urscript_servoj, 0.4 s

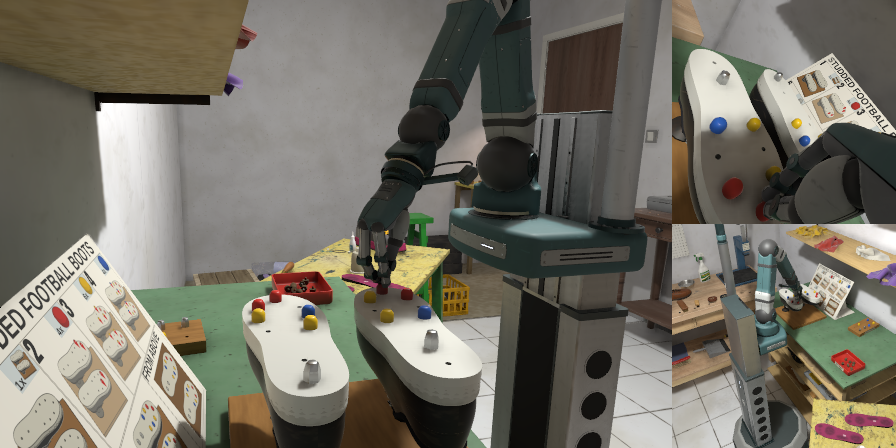R joints -34 8 136 -2 0, 412 254 206, 1 1 -100, 83 56 1, 0, tips 15 41 125, 24 50 125, 6 48 124. Torso joints 714. Base. Camera 638 882 409, -24 -95 -19, -97 24 1
servoj([-0.5890, 0.1382, 2.3821, -0.0359, -0.0006])
rq_move(255)
set_thumb([0.015, 0.041, 0.125])
set_index([0.024, 0.050, 0.125])
set_middle([0.006, 0.048, 0.124])
set_torso([0.714])
set_base([0.000, 0.000, 0.0000])

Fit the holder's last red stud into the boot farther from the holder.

servoj([-0.5919, 0.0795, 2.3752, 0.0386, 0.0022])
set_thumb([0.016, 0.049, 0.123])
set_index([0.023, 0.048, 0.125])
set_middle([0.006, 0.047, 0.124])
set_torso([0.713])
set_base([0.000, 0.000, -0.0007])
